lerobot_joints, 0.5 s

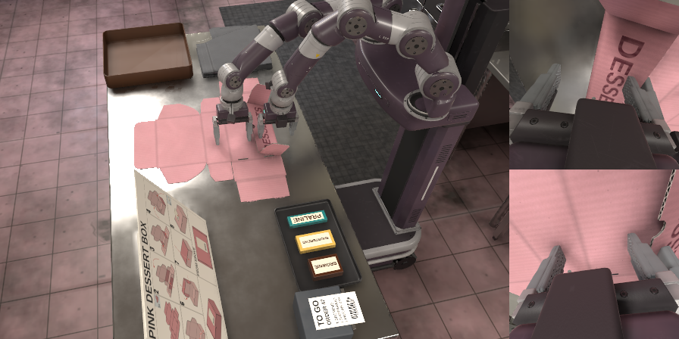R joints -18 79 -7 50 11 54 103, 605 20 18, 3 16 -99, -100 3 -3, 94. L joints -17 39 23 89 17 26 88, 466 38 34, 3 -14 -99, 100 -6 4, 94. Torso joints 763. Base. Camera 790 1061 1086, -16 -63 -76, -97 23 1
{"right_j1.pos": -17.7, "right_j2.pos": 79.0, "right_j3.pos": -6.9, "right_j4.pos": 50.0, "right_j5.pos": 10.6, "right_j6.pos": 53.8, "right_j7.pos": 103.3, "right_grip.pos": 100, "left_j1.pos": -16.6, "left_j2.pos": 38.9, "left_j3.pos": 22.8, "left_j4.pos": 89.4, "left_j5.pos": 17.1, "left_j6.pos": 26.0, "left_j7.pos": 88.0, "left_grip.pos": 100, "t1.pos": 763.4, "forward.pos": 0.0, "left.pos": 0.0, "turn_left.pos": 0.0}

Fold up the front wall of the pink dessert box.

{"right_j1.pos": -17.5, "right_j2.pos": 76.4, "right_j3.pos": -5.7, "right_j4.pos": 53.7, "right_j5.pos": 10.7, "right_j6.pos": 50.8, "right_j7.pos": 102.6, "right_grip.pos": 100, "left_j1.pos": -17.6, "left_j2.pos": 28.8, "left_j3.pos": 22.8, "left_j4.pos": 98.4, "left_j5.pos": 13.9, "left_j6.pos": 28.6, "left_j7.pos": 92.1, "left_grip.pos": 57, "t1.pos": 763.0, "forward.pos": 0.0, "left.pos": -0.2, "turn_left.pos": 0.0}
